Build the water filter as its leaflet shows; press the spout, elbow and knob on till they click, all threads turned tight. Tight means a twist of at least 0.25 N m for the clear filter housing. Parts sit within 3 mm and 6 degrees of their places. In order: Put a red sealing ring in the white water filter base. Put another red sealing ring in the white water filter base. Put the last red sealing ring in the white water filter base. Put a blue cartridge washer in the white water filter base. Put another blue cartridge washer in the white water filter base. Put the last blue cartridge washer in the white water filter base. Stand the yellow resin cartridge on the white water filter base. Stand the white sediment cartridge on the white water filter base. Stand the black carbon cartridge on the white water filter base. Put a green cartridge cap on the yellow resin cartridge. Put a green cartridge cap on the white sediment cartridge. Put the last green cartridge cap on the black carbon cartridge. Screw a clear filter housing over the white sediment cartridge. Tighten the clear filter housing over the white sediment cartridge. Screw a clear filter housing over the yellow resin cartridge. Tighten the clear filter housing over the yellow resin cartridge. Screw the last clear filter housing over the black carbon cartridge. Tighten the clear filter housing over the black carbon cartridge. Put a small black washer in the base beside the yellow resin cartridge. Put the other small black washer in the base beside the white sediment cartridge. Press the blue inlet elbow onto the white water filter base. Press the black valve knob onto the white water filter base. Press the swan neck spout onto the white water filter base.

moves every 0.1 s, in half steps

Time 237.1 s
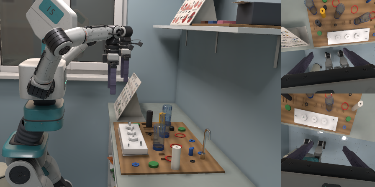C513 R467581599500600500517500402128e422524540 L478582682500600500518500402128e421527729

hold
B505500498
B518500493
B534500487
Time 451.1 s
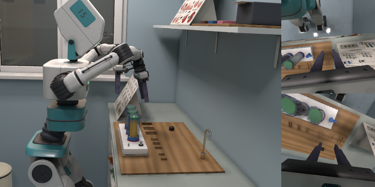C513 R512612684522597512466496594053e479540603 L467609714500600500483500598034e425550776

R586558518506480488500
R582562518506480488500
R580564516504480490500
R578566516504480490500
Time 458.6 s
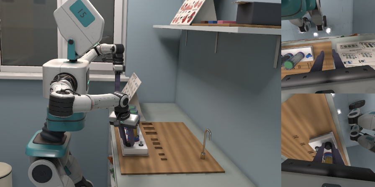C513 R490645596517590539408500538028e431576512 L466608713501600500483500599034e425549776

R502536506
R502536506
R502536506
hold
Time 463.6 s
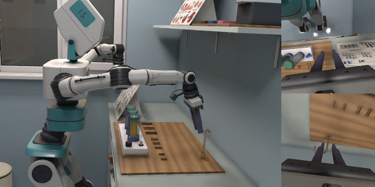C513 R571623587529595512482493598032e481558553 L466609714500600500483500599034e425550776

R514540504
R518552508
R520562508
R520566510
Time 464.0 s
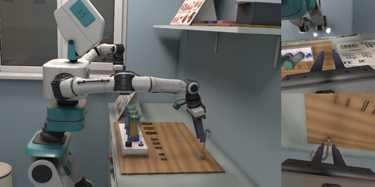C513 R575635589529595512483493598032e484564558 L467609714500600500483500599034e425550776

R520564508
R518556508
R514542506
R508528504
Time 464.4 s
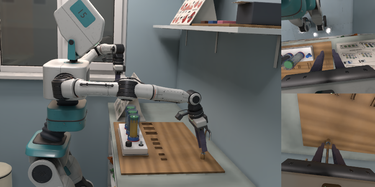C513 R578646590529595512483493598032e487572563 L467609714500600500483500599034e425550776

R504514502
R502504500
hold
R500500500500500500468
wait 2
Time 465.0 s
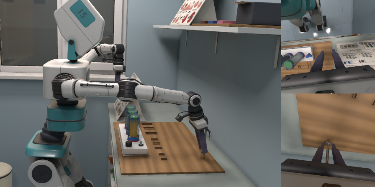C513 R579647591529595512483493598032e488573564 L467609714500600500483500599034e425550776

hold
hold
hold
hold
hold
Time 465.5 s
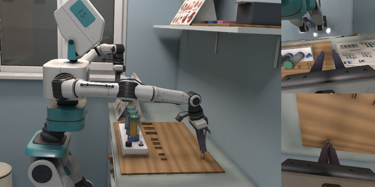C513 R579647591529595512483493598008e488573564 L467609714500600500483500599034e425550776

R500482500
R496462500
R476444502
R452438506e472440450
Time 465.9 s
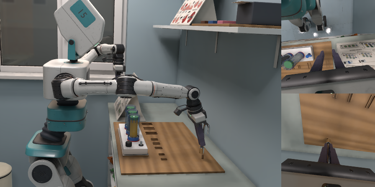C513 R576638591529595512483493598008e486568561 L467609714500600500483500599034e425550776

R430448506498502500500e460440436
R412464508e454452432
R406476511498500502500
R402480509498500502500
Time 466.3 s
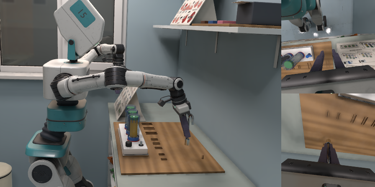C513 R559631593530595510484495599008e476557546 L467609713500600500483500599034e425550776

R402484511498502502500
R402488511498502502500
R402492511496502502500
R402494511
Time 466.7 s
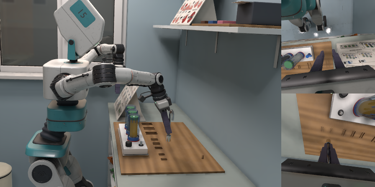C513 R534628595530595507485497599008e466553536 L467609714500600500483500599034e425550776

R402496511498502500500e462488470
R402498511e464488474
R404500511498500502500
R412506509496500502500
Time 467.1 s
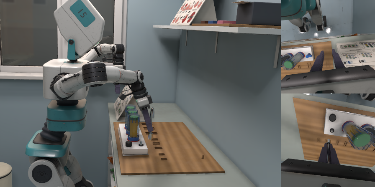C513 R513628598531595506486499599008e458551529 L466609713500600500483500599034e425549776

R432510506
R456512506498502502500
R478508502
hold
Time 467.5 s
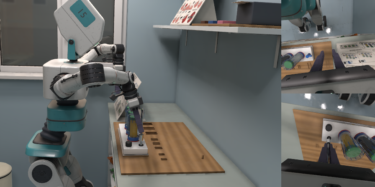C513 R505630599531595504487500599008e456551528 L467609714500600500483500599034e425549776

R500500500
hold
hold
R502502502
R502506504
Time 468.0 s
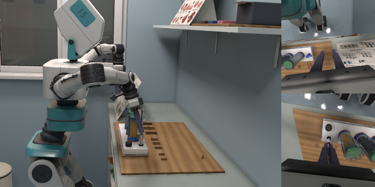C513 R505630599530595504487500599008e456551528 L467609714500600500483500599034e425549776

R502514504
R500522502
R500526500
R500524500
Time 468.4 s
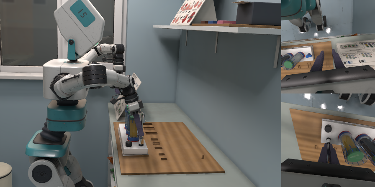C513 R505635599530595504487500599008e458553528 L467609714500600500483500599034e425549776

R500516500
hold
hold
hold
R502512500
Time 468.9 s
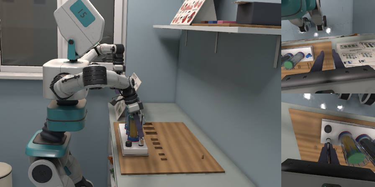C513 R505636599530595504487500599008e458553528 L466609714500600500483500599034e425549776

R504522502
R504530502
R506538502
hold
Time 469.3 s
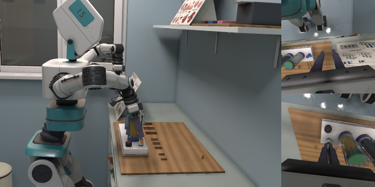C513 R505636599532595504487500599009e458554528 L466608713501600500483500599034e425549776

R504538502
R504538502
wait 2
R502524502
R500512502
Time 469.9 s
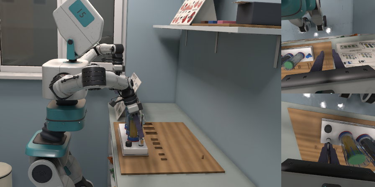C513 R505636599533594505487500599008e458554528 L466609714501600500483500599034e425550776

R498504502
R498498502
hold
hold
hold
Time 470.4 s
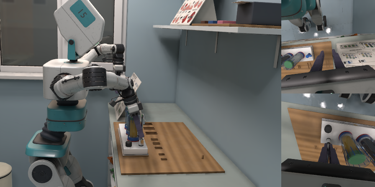C513 R505636599532595505487500599008e458555528 L467608713500600500483500599034e425549776

hold
R498498502500498504521
hold
hold
hold
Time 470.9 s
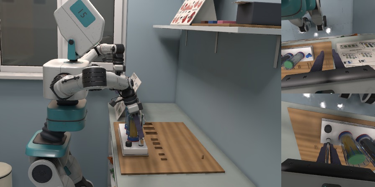C513 R505636599532595505486499599025e458554528 L467608713500600500483500599034e425549776

hold
hold
R496494498
R486486498
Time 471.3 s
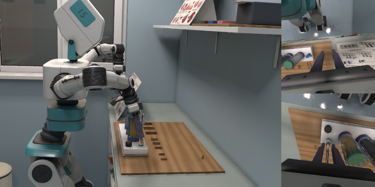C513 R505635599531595505486499599029e457554528 L467609714500600500483500599034e425549776

R474474498
R462460494
R454452492
R452450494
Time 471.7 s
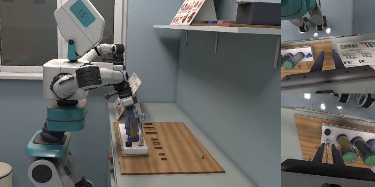C513 R498628598531595505486499599029e452553524 L467609714500600500483500599034e425549776

R460456494
R470468496
R482482498e488490500
hold
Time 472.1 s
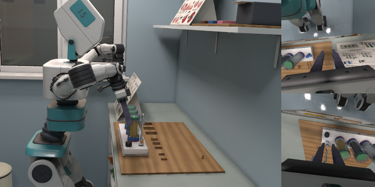C513 R490619597531595505486499599029e447552522 L466609713500600500483500598034e425550776

hold
hold
hold
hold
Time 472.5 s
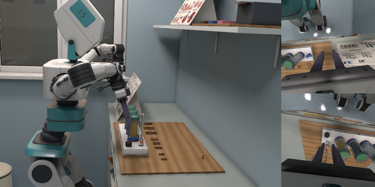C513 R490619597531595505486499599029e447552522 L467609714500600500483500599034e425550776

hold
hold
hold
hold
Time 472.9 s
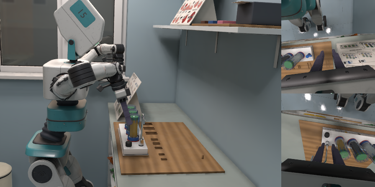C513 R490619597530595505486499599029e447552522 L467609714500600500483500599034e425550776

hold
hold
hold
hold
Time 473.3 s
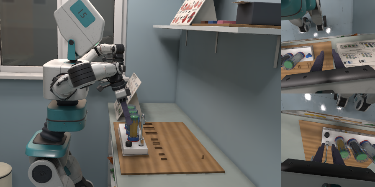C513 R490619597531595505486499599029e447552522 L467609714500600500483500599034e425550776

done
